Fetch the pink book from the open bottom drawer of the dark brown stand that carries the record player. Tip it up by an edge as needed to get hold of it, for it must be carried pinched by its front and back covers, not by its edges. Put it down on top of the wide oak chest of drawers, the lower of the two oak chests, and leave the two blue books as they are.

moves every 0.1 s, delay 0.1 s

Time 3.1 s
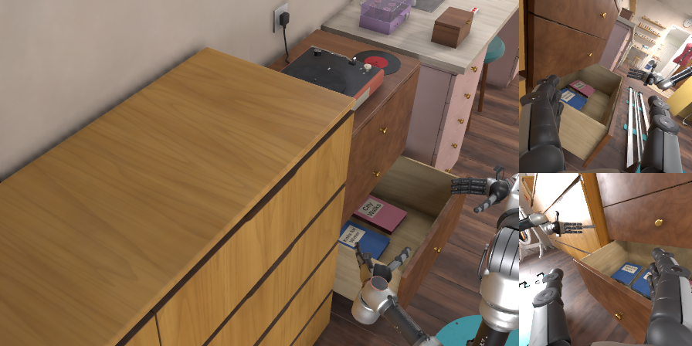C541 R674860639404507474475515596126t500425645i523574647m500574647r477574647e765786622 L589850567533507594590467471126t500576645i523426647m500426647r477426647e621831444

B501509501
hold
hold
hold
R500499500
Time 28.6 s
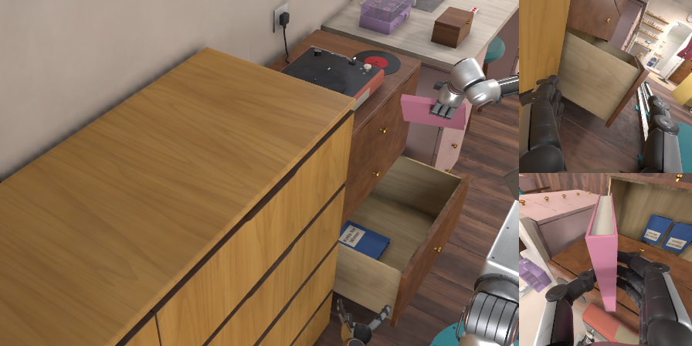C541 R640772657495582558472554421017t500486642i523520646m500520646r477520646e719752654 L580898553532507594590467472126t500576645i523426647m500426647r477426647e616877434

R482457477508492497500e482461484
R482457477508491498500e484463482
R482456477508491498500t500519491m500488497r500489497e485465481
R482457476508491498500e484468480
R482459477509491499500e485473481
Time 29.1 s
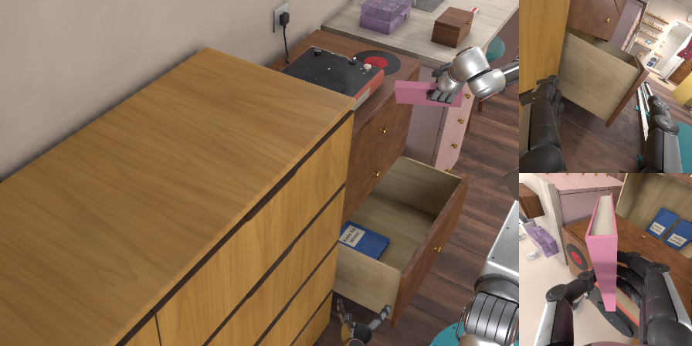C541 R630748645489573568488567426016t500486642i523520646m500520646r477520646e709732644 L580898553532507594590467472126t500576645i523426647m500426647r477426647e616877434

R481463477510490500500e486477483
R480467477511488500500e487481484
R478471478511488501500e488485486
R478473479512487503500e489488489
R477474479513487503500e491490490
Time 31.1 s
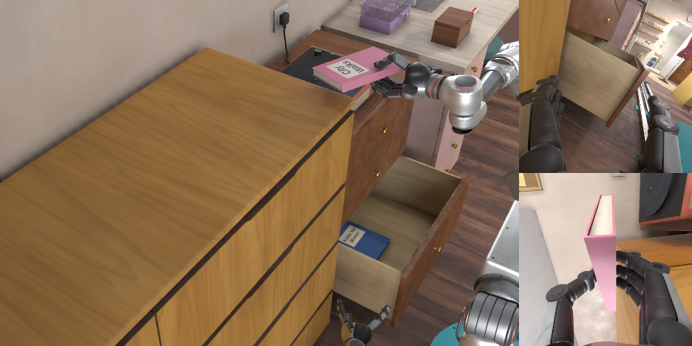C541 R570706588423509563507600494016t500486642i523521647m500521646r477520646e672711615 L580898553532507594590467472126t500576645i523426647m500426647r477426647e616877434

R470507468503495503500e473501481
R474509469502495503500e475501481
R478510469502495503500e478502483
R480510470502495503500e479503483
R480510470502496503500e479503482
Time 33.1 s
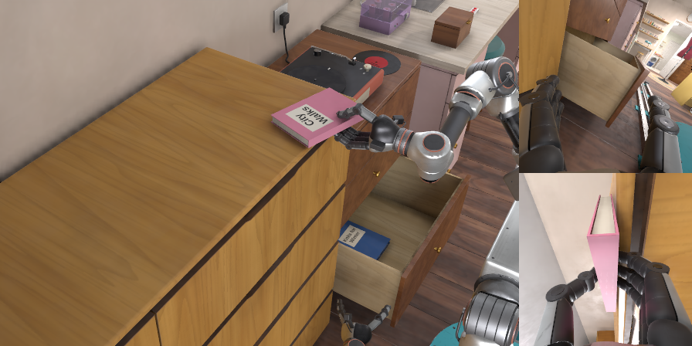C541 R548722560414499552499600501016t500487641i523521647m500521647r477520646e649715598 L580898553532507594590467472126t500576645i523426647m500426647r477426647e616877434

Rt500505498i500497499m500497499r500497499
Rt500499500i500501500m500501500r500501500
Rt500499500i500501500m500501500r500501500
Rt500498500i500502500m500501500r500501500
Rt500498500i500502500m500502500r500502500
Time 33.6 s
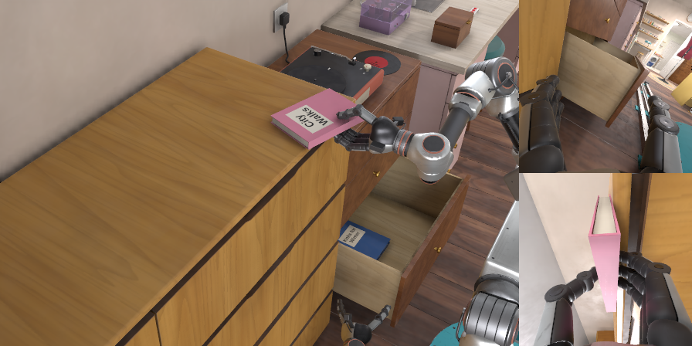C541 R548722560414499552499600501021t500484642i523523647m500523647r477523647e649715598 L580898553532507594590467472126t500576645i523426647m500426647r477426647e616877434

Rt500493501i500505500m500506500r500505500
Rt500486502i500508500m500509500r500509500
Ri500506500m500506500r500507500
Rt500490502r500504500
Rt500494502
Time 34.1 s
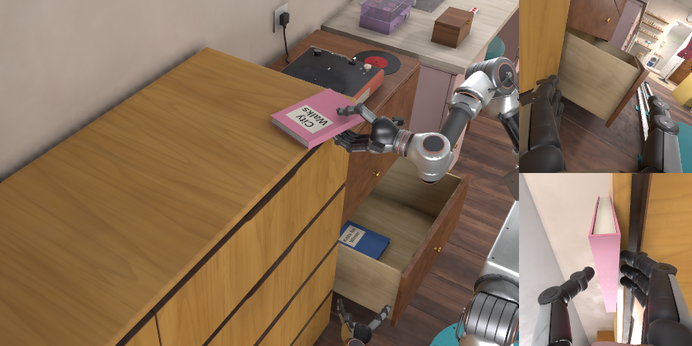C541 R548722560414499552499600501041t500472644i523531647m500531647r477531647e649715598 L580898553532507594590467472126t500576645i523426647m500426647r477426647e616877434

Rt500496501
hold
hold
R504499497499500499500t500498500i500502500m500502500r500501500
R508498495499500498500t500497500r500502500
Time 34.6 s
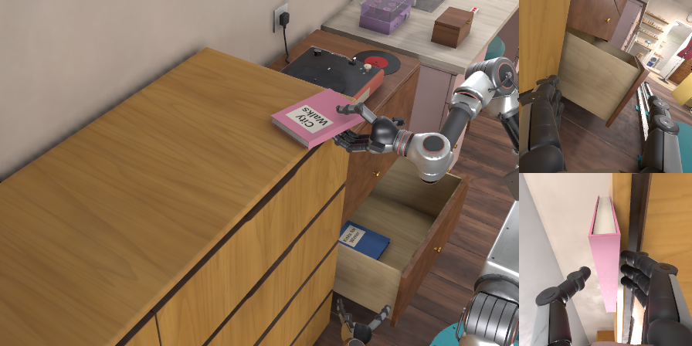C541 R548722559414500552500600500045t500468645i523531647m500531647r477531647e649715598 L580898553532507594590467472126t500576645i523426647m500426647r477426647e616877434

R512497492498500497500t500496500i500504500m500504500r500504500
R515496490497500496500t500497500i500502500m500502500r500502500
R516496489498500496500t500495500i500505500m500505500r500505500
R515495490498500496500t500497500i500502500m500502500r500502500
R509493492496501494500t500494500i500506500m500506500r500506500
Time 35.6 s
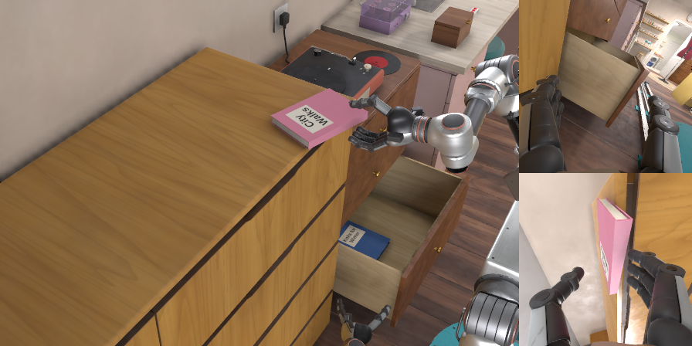C541 R556715552418525552521597487067t500457645i523541647m500541647r477542647e652711593 L580898553532507594590467472126t500576645i523426647m500426647r477426647e616877434

R495488500495501492500t500493500i500507500m500507500r500507500
R494490501496501493500t500497500i500502500m500502500r500502500
R492492503496501494500t500493500i500507500m500507500r500507500
R489493506497501496500t500497500i500503500m500503500r500503500
R487495508498500497500t500493500i500507500m500507500r500507500e495502496
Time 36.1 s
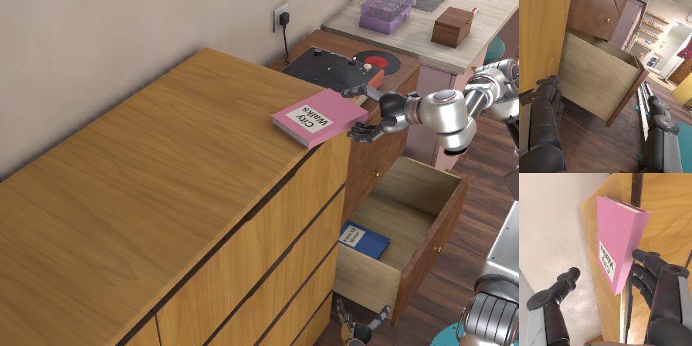C541 R552710554423539551533592479081t500450645i523549647m500549647r477549647e649712588 L580898553532507594590467472126t500576645i523426647m500426647r477426647e616877434

R485497510499500498500t500497500i500502500m500502500r500502500e495502497
R485497510499500498500t500493500i500506500m500507500r500506500
R484497510t500498500i500502500m500502500r500502500
R484497511499500499500t500494500i500507499m500506499r500506499
R484498512499500499500t500498500i500502499m500502499r500502499
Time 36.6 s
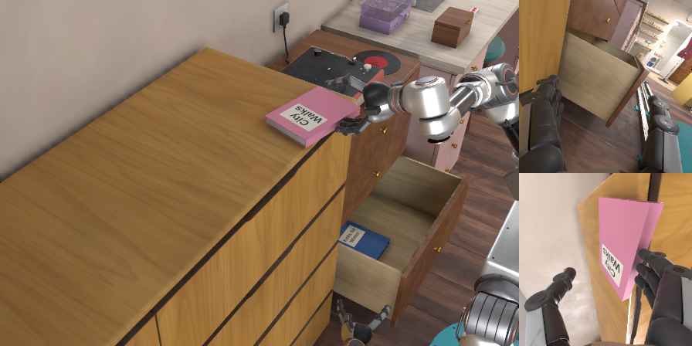C541 R543708559425544550537590476092t500444645i523557647m500555647r477554647e645714586 L580898553532507594590467472126t500576645i523426647m500426647r477426647e616877434

R482499512t500495500i500505500m500504500r500505500
R480499513t500498500i500501500m500501500r500502500
R479499514t500496500i500503500m500503500r500503500
R480500514
R484499511t500497500m500502500r500502500
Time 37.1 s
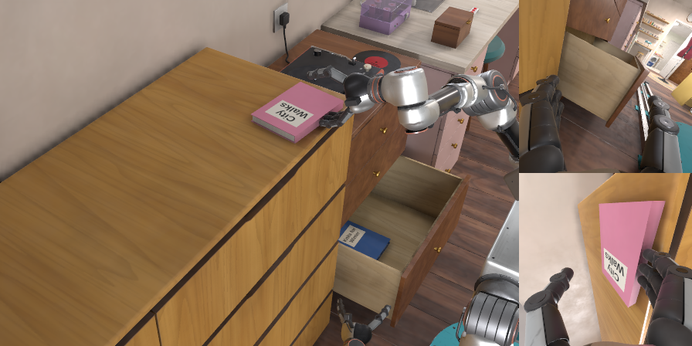C541 R532708567425545549538589476102t500440645i523562646m500559647r477559647e639718584 L580898553532507594590467472126t500576645i523426647m500426647r477426647e616877434

R488500508m500502500
R493500504
hold
Ri500499501
Ri500498501
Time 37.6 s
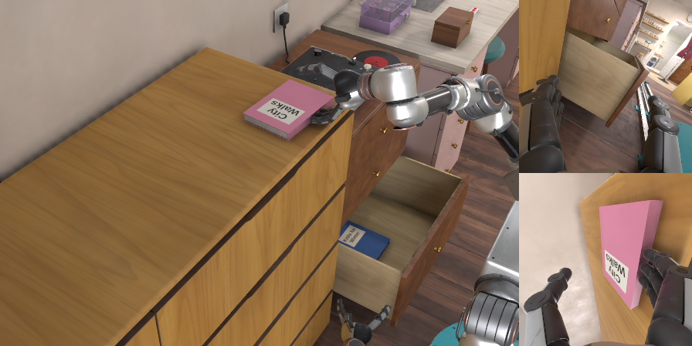C541 R530708569425544549537590476105t500438645i523563646m500561647r477560647e637720583 L580898553532507594590467472126t500576645i523426647m500426647r477426647e616877434

R501500500t500499500r500501500
R505498497
R511496495t500498500i500500501m500502500r500502500e509493500
R518493491i500501500r500502500e513489502
R525492490t500497500i500502500m500503500r500503500e515488505
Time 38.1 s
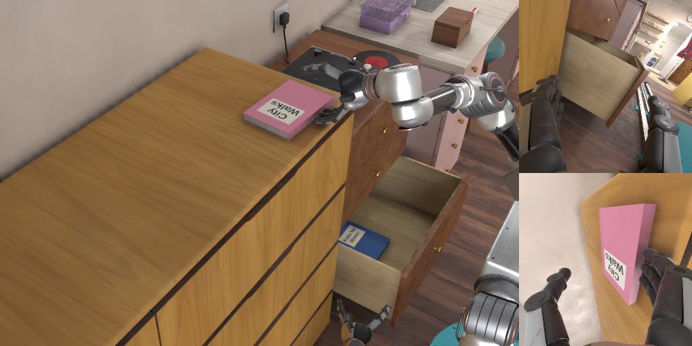C541 R536705566425544549537590476108t500436645i523562647m500562647r477562647e641717584 L580898553532507594590467472126t500576645i523426647m500426647r477426647e616877434

R530492492
R534492493t500498500i500503500m500502500r500503500
R538492495t500498500m500502500
R541492497t500498500i500503500m500502500r500502500
R543493498t500497500m500502500r500502500e528487515
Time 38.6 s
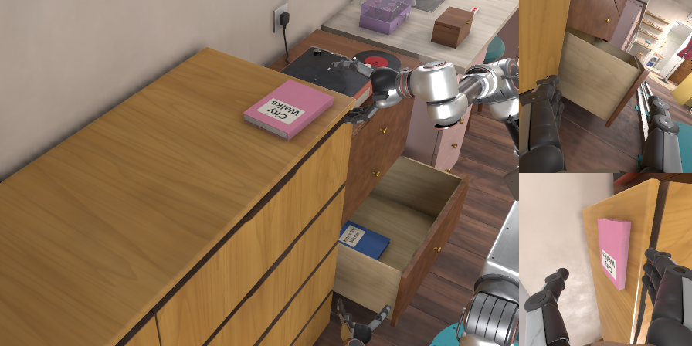C541 R554702563425543549536590477115t500433645i523566647m500566647r477566647e653710591 L580898553532507594590467472126t500576645i523426647m500426647r477426647e616877434

R543493498i500502500m500502500r500502500e528488513
R536494498m500502500e522492509
R524496499t500499500r500501500
R512498500
hold
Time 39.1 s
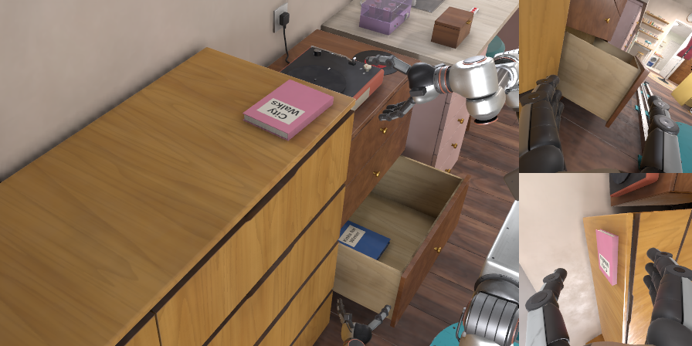C541 R570699562425544549537590477120t500430645i523568647m500568647r477568647e663706596 L580898553532507594590467472126t500576645i523426647m500426647r477426647e616877434

hold
hold
hold
hold
hold
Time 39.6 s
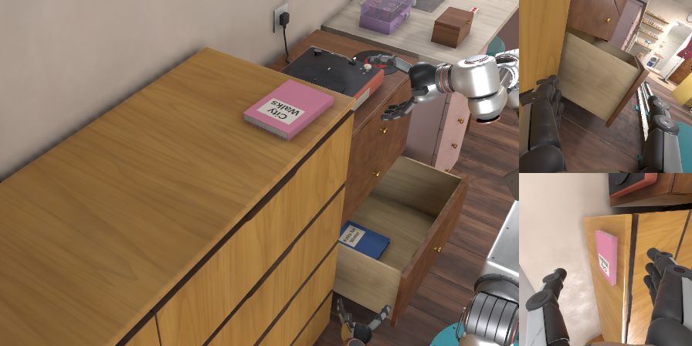C541 R571699562425544549537590476120t500430645i523568647m500568647r477568647e663706596 L580898553532507594590467472126t500576645i523426647m500426647r477426647e616877434

hold
hold
hold
hold
hold
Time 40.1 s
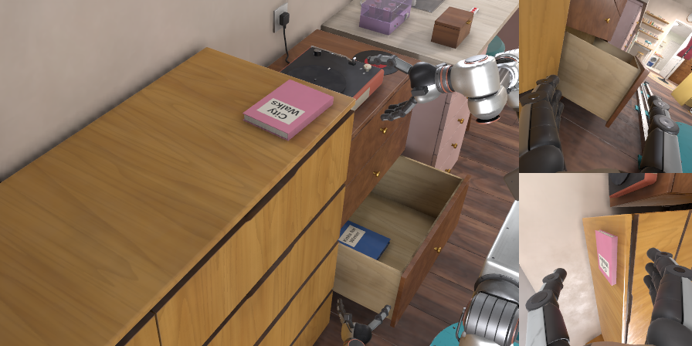C541 R570699562425544549537590476120t500430645i523568647m500568647r477568647e663706596 L580898553532507594590467472126t500576645i523426647m500426647r477426647e616877434

hold
hold
hold
hold
hold
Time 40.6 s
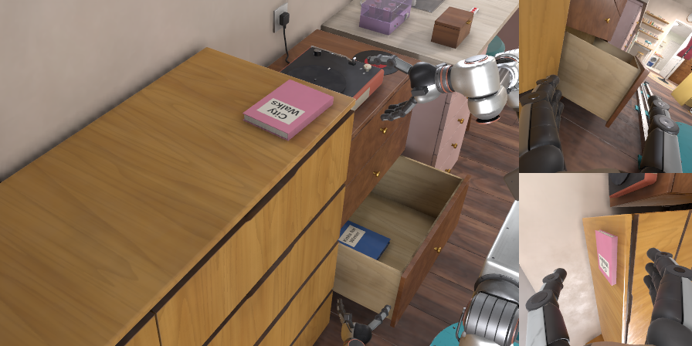C541 R570699562425544549537590476120t500430645i523568647m500568647r477568647e663706596 L580898553532507594590467472126t500576645i523426647m500426647r477426647e616877434

done
